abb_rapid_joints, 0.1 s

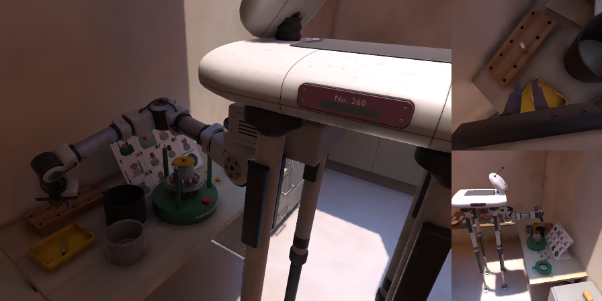R joints 14 97 -103 97 -112 87 125, 780 241 130, 44 -22 -87, -61 -78 -11, 22. Torso joints 689. Base. Camera -98 585 725, 52 -74 -44, -81 -59 3
MoveAbsJ [13.6,96.9,-102.8,96.6,-112.3,87.2,125.1], vmax, fine, tool0;
g_MoveTo 21.5;
Set_torso [689.4];
Set_base [0.0,0.0,0.0];

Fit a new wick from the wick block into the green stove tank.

MoveAbsJ [18.3,94.1,-97.3,86.7,-102.1,84.4,115.2], vmax, fine, tool0;
Set_base [0.1,0.0,0.0];
